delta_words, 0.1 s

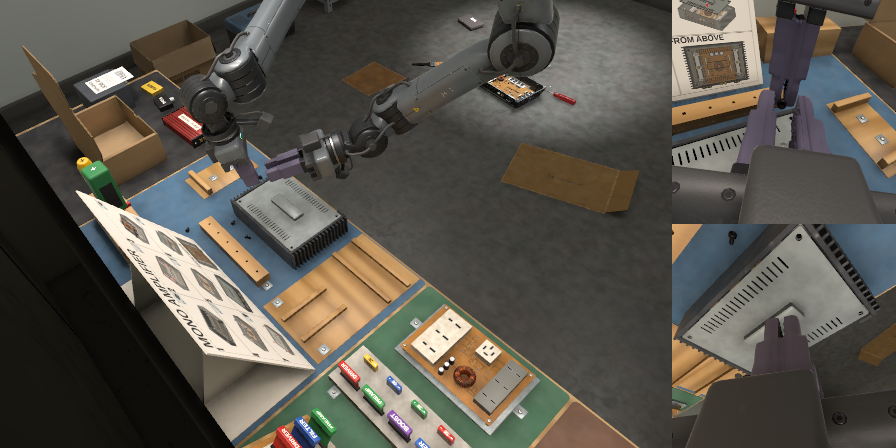R -224 736 788, 22 98 4, -18 0 98, 3. L -178 725 797, -96 22 -17, -18 0 98, 17. Base. Camera 868, -5 75 66, 100 7 0

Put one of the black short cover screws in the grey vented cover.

R right 0 tipaway 0 close 2 L left 4 down 1
